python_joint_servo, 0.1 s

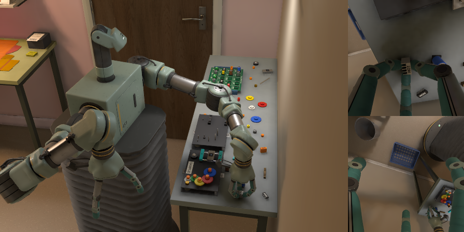R joints 170 77 -131 114 -135 165 53, 285 -445 320, 0 0 -100, 0 100 0, 142, tips 0 -82 147, 71 41 147, -71 41 147. L joints 83 0 -88 61 -131 107 143, 568 -44 24, 0 0 -100, -44 90 0, 15, tips 0 16 146, 13 -8 146, -13 -8 146. Torso joints 342. Base. Camera 788 -1107 1164, -33 74 -59, 92 38 -4
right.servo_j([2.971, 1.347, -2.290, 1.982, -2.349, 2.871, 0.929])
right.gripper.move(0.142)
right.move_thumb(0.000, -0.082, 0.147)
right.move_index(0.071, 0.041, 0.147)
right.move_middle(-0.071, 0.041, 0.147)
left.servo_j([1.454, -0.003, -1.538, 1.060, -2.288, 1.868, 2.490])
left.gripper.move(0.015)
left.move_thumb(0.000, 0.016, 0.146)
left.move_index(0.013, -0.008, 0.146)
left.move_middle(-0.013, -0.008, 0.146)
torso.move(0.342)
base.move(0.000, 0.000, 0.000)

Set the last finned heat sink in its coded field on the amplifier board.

left.servo_j([1.485, -0.002, -1.535, 1.068, -2.274, 1.894, 2.484])
left.gripper.move(0.000)
left.move_thumb(0.000, 0.010, 0.144)
left.move_index(0.007, -0.004, 0.143)
left.move_middle(-0.008, -0.004, 0.144)
